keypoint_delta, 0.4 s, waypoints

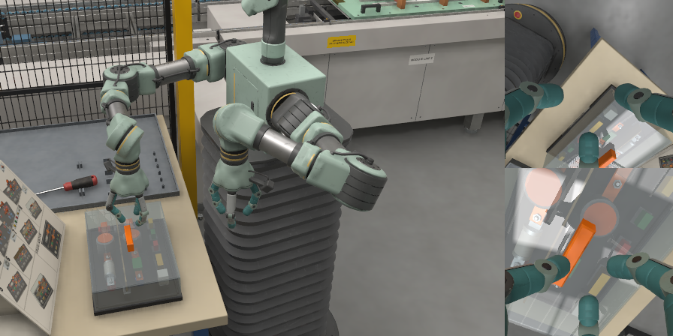R -285 1011 1277, 0 100 0, 97 0 26, 35, tips 0 -26 146, 22 13 146, -22 13 146. L -20 870 1117, 0 100 1, -9 1 -100, 48, tips 0 32 146, 28 -16 146, -28 -16 147. Base. Camera 2027, 1 56 83, 100 -3 0

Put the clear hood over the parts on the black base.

R525465571504500501495500499t500499500i500500500m500500500 L500500501499499495500500504t500500500i500500500m500500500 B500500500
